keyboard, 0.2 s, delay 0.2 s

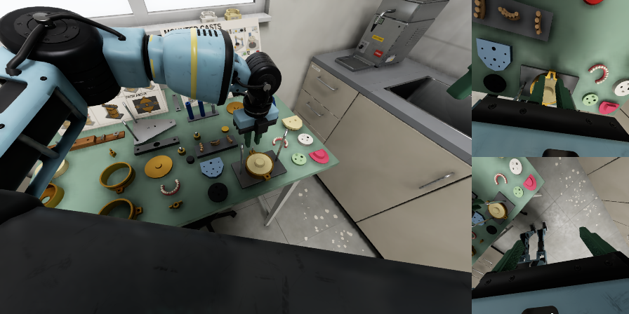R 347 108 180, 0 100 0, 99 0 -14, 110. L 52 375 334, 0 100 1, 93 0 38, 22. Base. Head 8 54. Camera 1341, 0 81 59, 100 0 0

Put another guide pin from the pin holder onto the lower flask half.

L> a44 r6 w4
